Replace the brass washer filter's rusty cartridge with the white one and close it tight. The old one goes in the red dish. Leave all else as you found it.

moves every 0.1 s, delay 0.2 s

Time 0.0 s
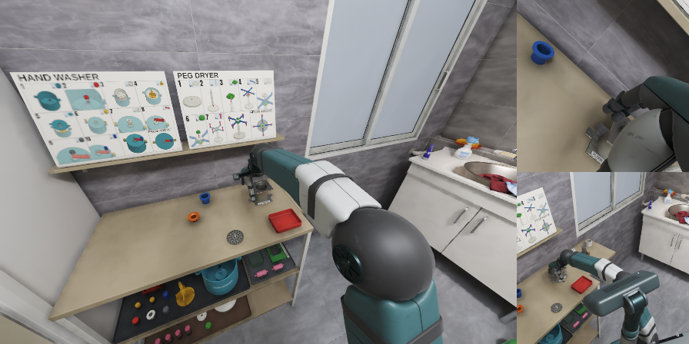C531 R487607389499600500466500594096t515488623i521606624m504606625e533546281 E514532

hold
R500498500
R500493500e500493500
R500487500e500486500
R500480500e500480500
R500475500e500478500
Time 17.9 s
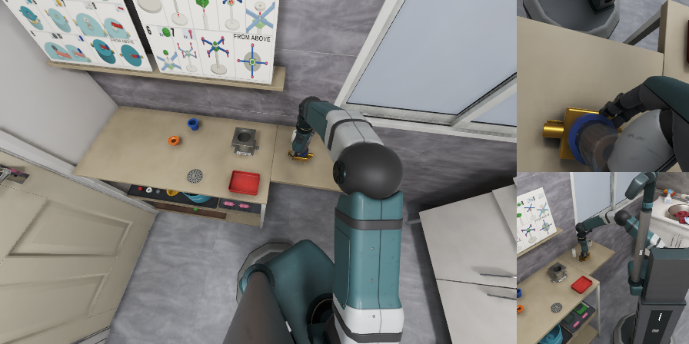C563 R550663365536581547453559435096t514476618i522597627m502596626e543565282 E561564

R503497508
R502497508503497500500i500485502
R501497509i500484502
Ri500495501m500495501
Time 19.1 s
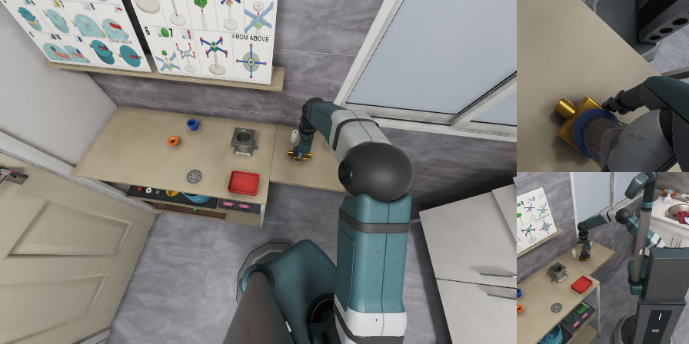C563 R549663366513580558483560422096t514476618i523606624m500621623e544562281 E561564

R500499502i498487503
Ri498488503
Ri499489503
Ri499488503
R500498503501504500500
R499491501501522500500i499489503
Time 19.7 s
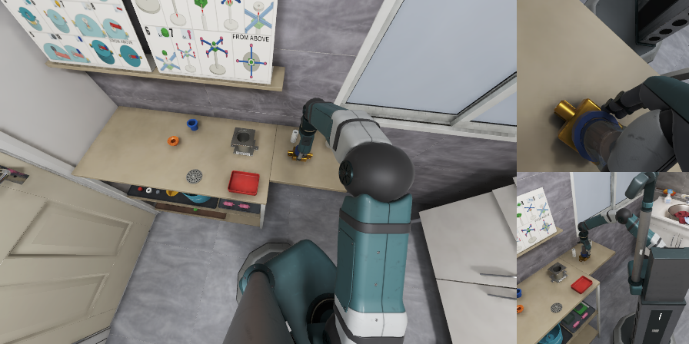C563 R549663366513580558483559421096t514476618i523603625m501615625e544562281 E561564

R497485499501543500500i499490503
R496483499501555500500i497492502
R497486501501558500500i496495501
R498490501500559500500i498507498
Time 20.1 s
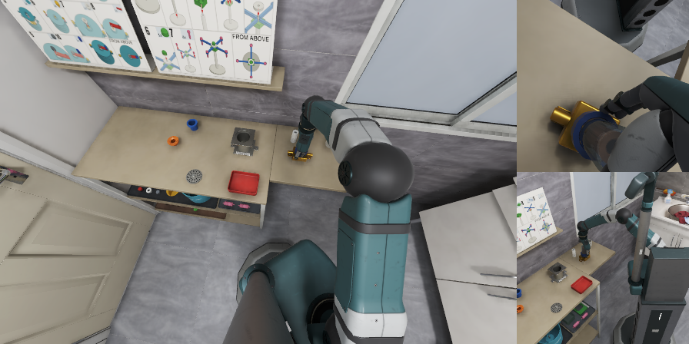C563 R550660365529580552461560430096t514476618i524601626m501615625e543562280 E561564

R499491501500559500500i500517495m501500500
R499492501500560500500i502517494
R499493501500560500500i502513495m502500500
R499496502500561500500i501507497
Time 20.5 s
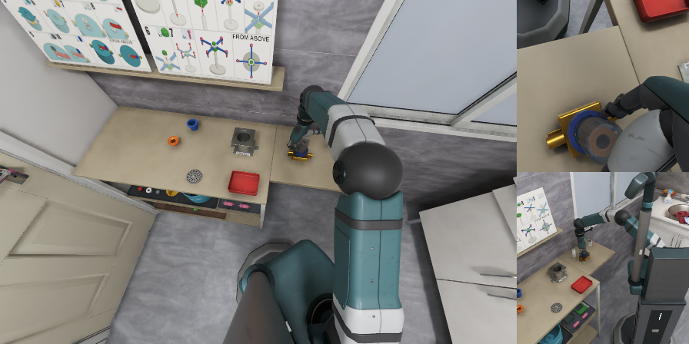C563 R550655364559580514422560481096t514476618i521602625m502615625e543565282 E561564

R500498502500561500500
R501500501500562500500i499500500m501500499
R501500501500562500500
R501500501500562500500
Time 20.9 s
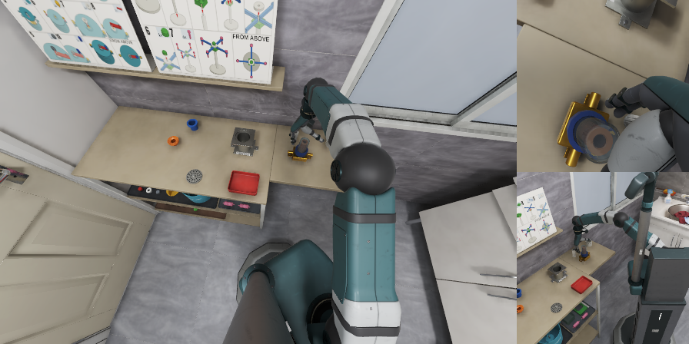C563 R549653363549580464435560547096t514476618i522614621m503615625e544570285 E561564

R501500501500561500500
R502500501501561500500
R502499501501561500500
R502499500500561500500
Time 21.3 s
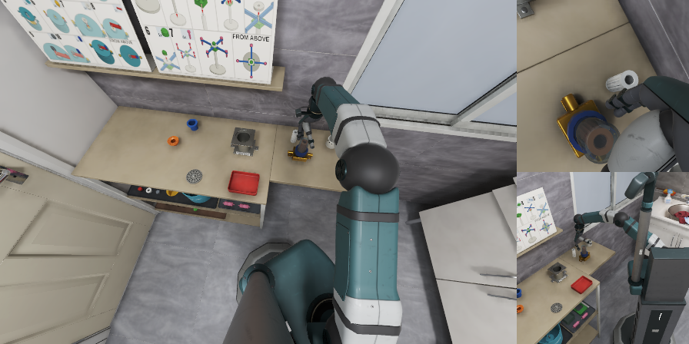C563 R548653362504579439495561579096t514476618i522613621m504615624e547571285 E561564

R502499500500561500500
R501500499500560500500
R501500499500559500500
R501503498500559500500
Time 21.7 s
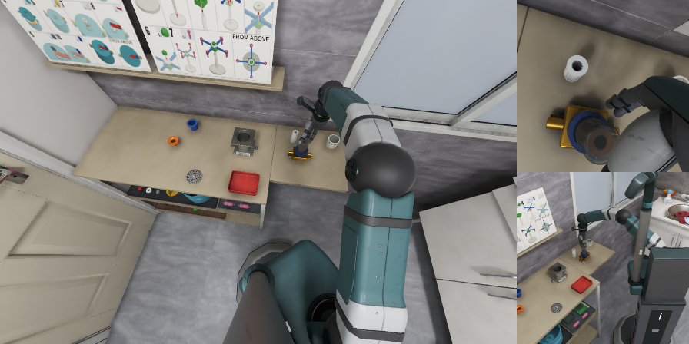C563 R547653363457580458557560555096t514476618i521613621m504615624e549566282 E561564

R501506498500558500500
R501507499500557500500
R501508499500557500500
R500509498500557500500
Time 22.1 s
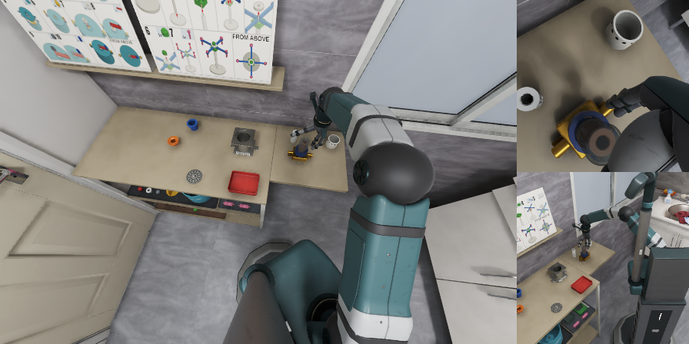C563 R547654364440580504580560495096t514476618i521613621m504615624e549560279 E561564

R500510498500557500500
R499513500500556500500
R498515503500552500500
R499511503500534500500
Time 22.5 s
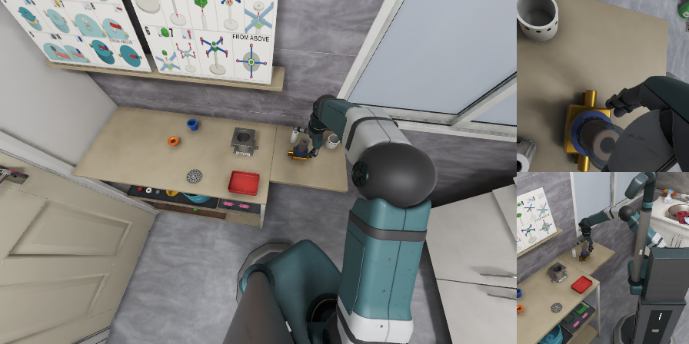C563 R548658366461580546551560439096t514476618i521613621m504615624e547558278 E561564

R500504501
hold
hold
Ri500493503m500490502
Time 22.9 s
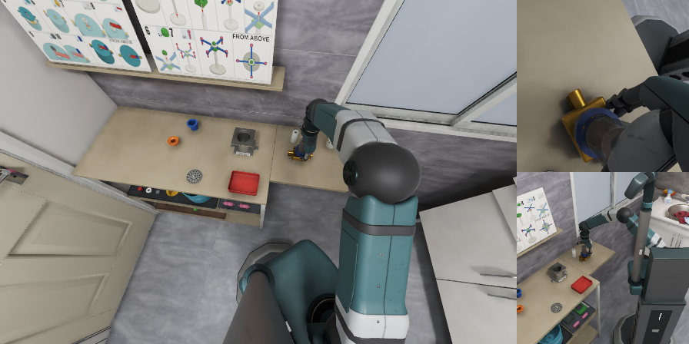C563 R548662367488580559516560422096t514476618i521613621m504615624e545561279 E561564

Ri500491503m500479503
Ri500483506m500478503
R500499501500500500500i501478505m500478501
Ri501478504m499478501
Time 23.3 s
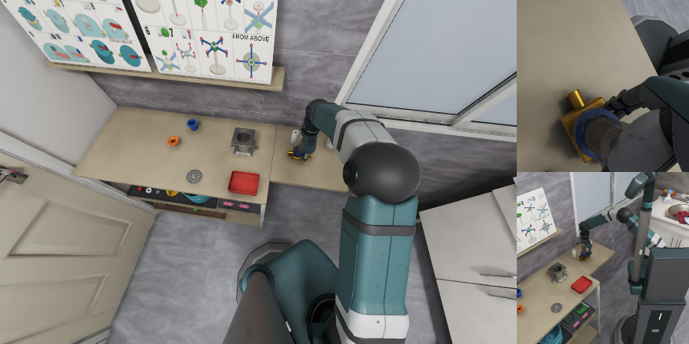C563 R548663367488580559516560422096t514476618i521608623m504608625e545561280 E561564

Ri501478504m499478500
Ri500478503m500478499
Ri498478502m501479499
Ri498479502m501480499
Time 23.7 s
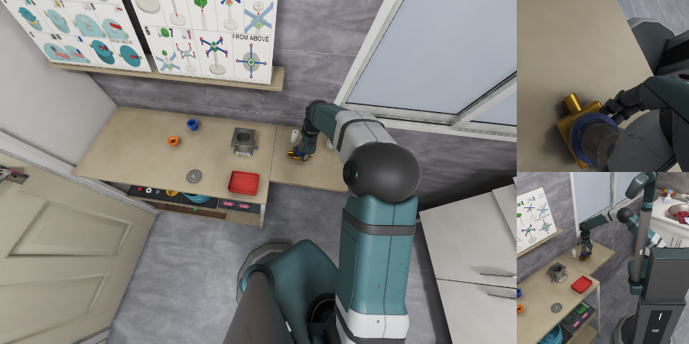C563 R548663365488581558516559421096t514476618i523599626m503599627e545561280 E561564

hold
hold
R498497509503478500500
R498499509503455501500
R498500509503444501500
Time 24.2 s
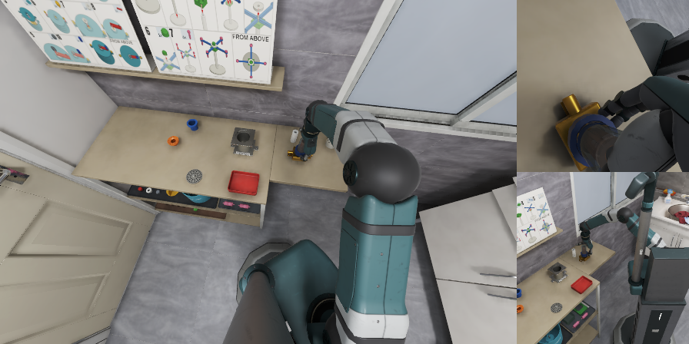C563 R548663365488581557516558420096t514476618i523597627m503597627e545561280 E561564

R497500509503443501500
R495500508503442501500
R493500507503442501500
R492500506503441500500
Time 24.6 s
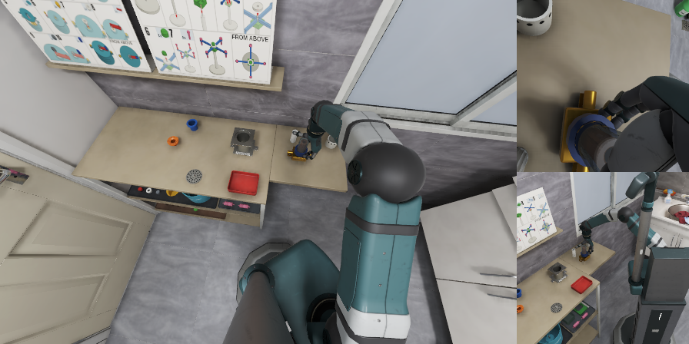C563 R547664365453581536562559448096t514476618i523596627m502595627e547562281 E561564

R490500504502441500500
R490500501501440500500
R490500499501440500500
R490500497500439500500
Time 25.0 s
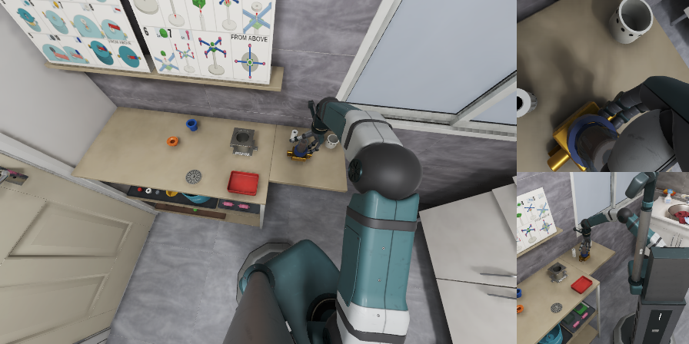C563 R547663364440580492579560510096t514476618i523596627m502595627e549565282 E561564

R491500495500439500500
R493500493499439500500
R496500491499438500500
R498500491498438500500
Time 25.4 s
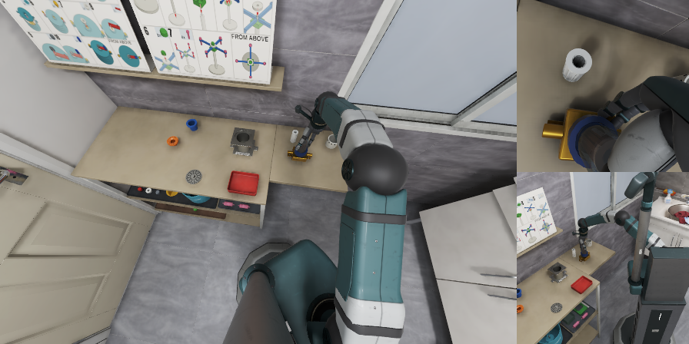C563 R547663363466580451545559567096t514476618i523595627m502595627e549570284 E561564

R499500491498438500500
R501500491497438499500
R503500491497438499500
R506499492497439500500
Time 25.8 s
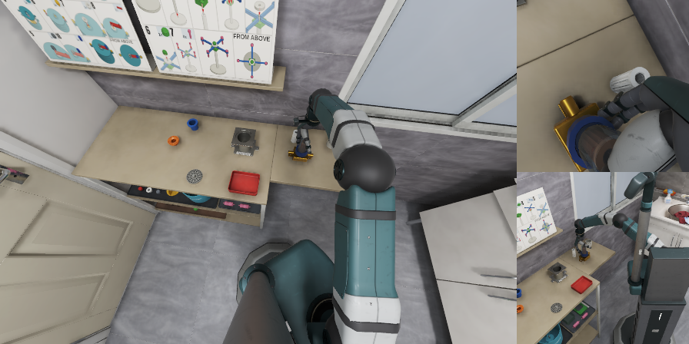C563 R549663362516581444479558578096t514476618i523595627m502594627e547573286 E561564

R507499492498439500500
R508500493498438500500
R509500494498439500500
R510500497498439500500
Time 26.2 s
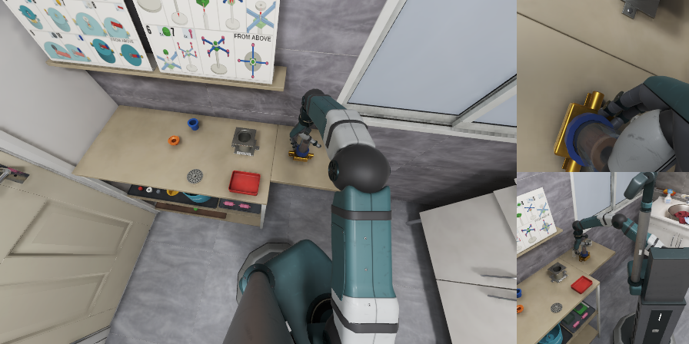C563 R550663363555580476428560535096t514476618i523596627m502593627e545572285 E561564

R511500499499440500500
R511500501499440500500
R510499503500441500500
R509498505501442500500
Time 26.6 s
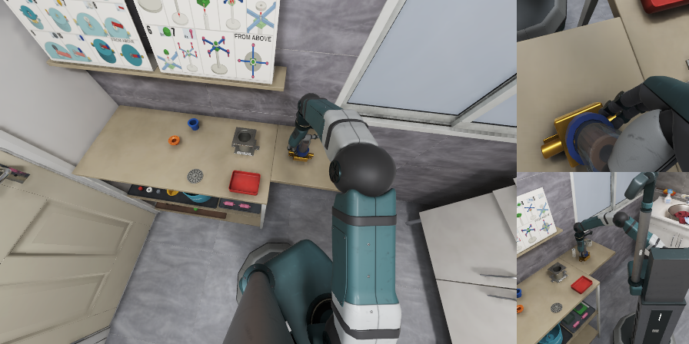C563 R550663364555580525427560468096t514476618i522597627m501594627e543567283 E561564

R508497508501446501500
R506497509502464501500
R503497509503485500500
R502497509503497500500
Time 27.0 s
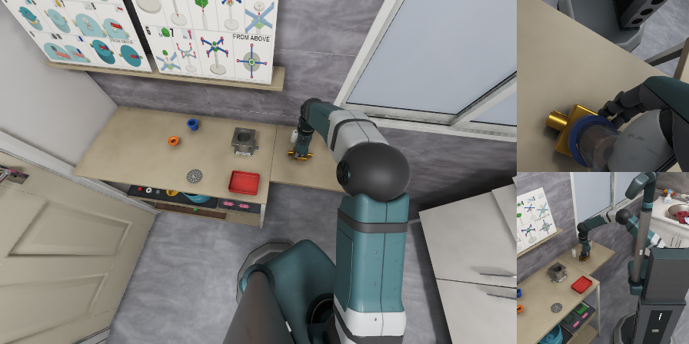C563 R549663365520581555473559424096t514476618i523596627m501595626e544562281 E561564

R501497510503499500500
R501497509
R501497509i500493502m500495501
Ri501507498m499514499
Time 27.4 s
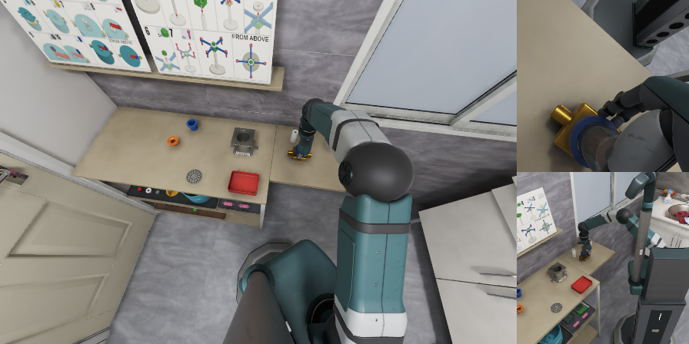C563 R549663365513581557484558420096t514476618i523596627m502596626e544562281 E561564

Ri501513496m498521496
Ri500516494m498522494
R501500503i499516493m499515496
R502500501i499511495m501501501
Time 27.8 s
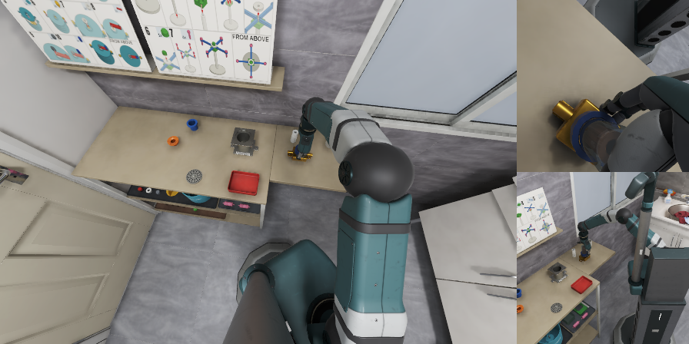C563 R549662366512581558484559421096t514476618i525604625m501609626e544562280 E561564

Ri499502499m502494503
Ri499496502m503493502
Ri499495503
Ri499497502
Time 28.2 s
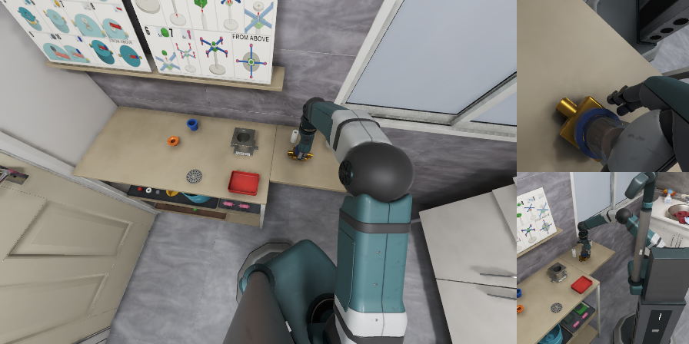C563 R549662367512580559484560422096t514476618i524618619m502618624e544562280 E561564

R500499499
Ri499500500
hold
R500499499500504500500
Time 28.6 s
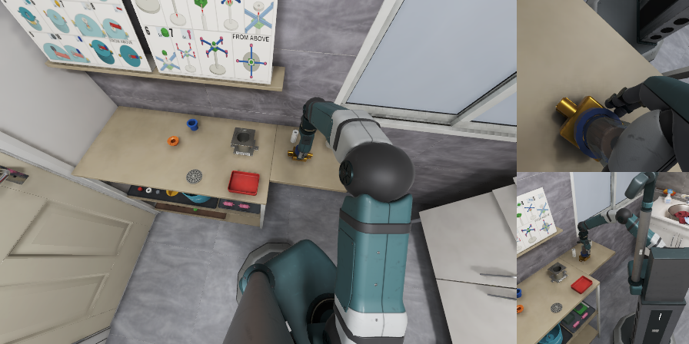C563 R549662367512580559484560422096t514476618i523613621m504615624e544562280 E561564

R499492497500523500500
R497485496500543500500
R497484497500555500500
R498488499500558500500
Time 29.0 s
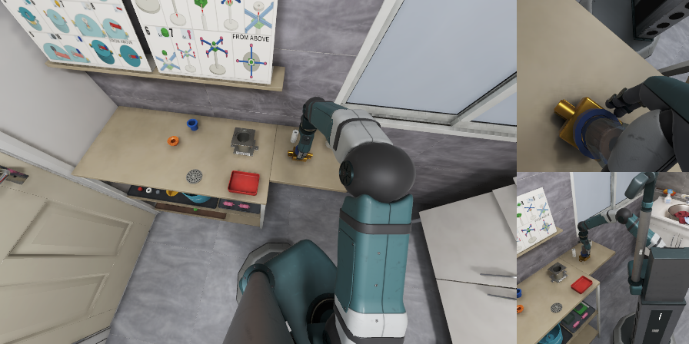C563 R550661366520580557474560425096t514476618i522613621m504615624e544562280 E561564

R499491501500559500500
R498491501500559500500
R499492501500560500500
R499493501500560500500
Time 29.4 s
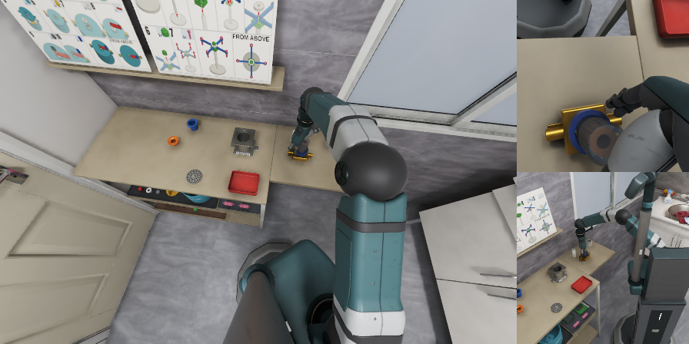C563 R550655364554580526428560466096t514476618i522613621m504615624e543563281 E561564

R500496501500561500500
R500498502500561500500
R501500502500562500500
R501500502500562500500
